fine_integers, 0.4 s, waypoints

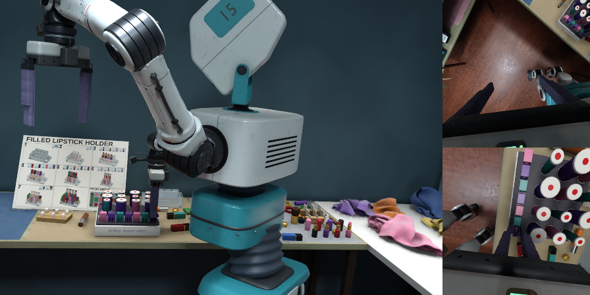R 456 -108 861, 0 0 -100, 74 -68 1, 25. L 306 398 1242, 0 0 -100, 0 -100 0, 128. Base. Camera -534 991 1390, 54 -82 -18, -82 -56 9
45602,-10792,86070,28704,12633,4,2460,30639,39778,124195,31411,31,31,12800,0,0,0

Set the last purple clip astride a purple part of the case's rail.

45550,-11070,86870,29132,12942,1842,2460,30680,39693,124127,31408,29,32,12800,-3,-2,2
